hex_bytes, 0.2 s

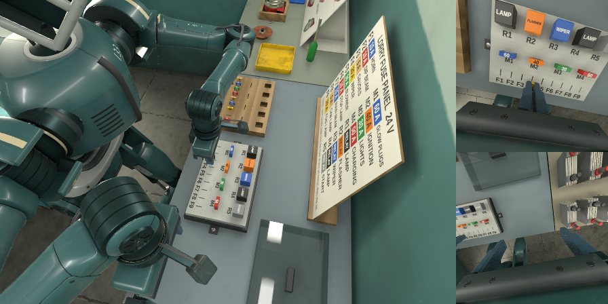R -110 475 109, 0 100 0, -21 0 -98, 110. L -58 648 428, 0 100 0, -22 0 -97, 4. Base. Camera 726, -1 82 57, 100 2 0

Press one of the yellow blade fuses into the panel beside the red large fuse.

8008008008008008000007FBA4A802800800800FFF800800800
